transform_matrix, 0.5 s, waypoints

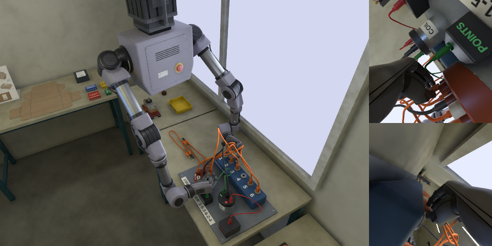R -328 -195 929, -49 87 -1, -87 -49 3, 8, tips 12 38 124, 22 63 125, 5 60 126, -12 43 55, -28 40 51. L -368 -7 960, 49 -87 -2, 87 49 2, 7, tips 11 -34 124, 21 -56 125, 5 -55 127, -12 -43 55, -28 -41 51. Base. Camera -968 536 1983, 64 -43 -64, -60 -80 -6
right matrix: -0.024 -0.873 -0.486 -0.328 -0.021 -0.486 0.874 -0.195 -0.999 0.032 -0.006 0.929; gripper: 0.008; thumb: 0.012 0.038 0.124; index: 0.022 0.063 0.125; middle: 0.005 0.060 0.126; ring: -0.012 0.043 0.055; little: -0.028 0.040 0.051
left matrix: 0.006 0.870 0.493 -0.368 0.023 0.493 -0.870 -0.007 -1.000 0.017 -0.016 0.960; gripper: 0.007; thumb: 0.011 -0.034 0.124; index: 0.021 -0.056 0.125; middle: 0.005 -0.055 0.127; ring: -0.012 -0.043 0.055; little: -0.028 -0.041 0.051
base: 0.000 0.000 0.000

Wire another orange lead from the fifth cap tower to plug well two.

right matrix: 0.005 -0.873 -0.488 -0.321 -0.023 -0.488 0.872 -0.197 -1.000 0.006 -0.023 0.920; gripper: 0.000; thumb: 0.022 0.084 0.094; index: 0.020 0.038 0.114; middle: 0.005 0.036 0.112; little: -0.027 0.040 0.051
left matrix: 0.022 0.871 0.491 -0.356 0.049 0.489 -0.871 -0.003 -0.999 0.043 -0.032 0.946; gripper: 0.000; thumb: 0.022 -0.083 0.094; index: 0.019 -0.032 0.113; middle: 0.005 -0.028 0.109; ring: -0.012 -0.042 0.056; little: -0.027 -0.040 0.051
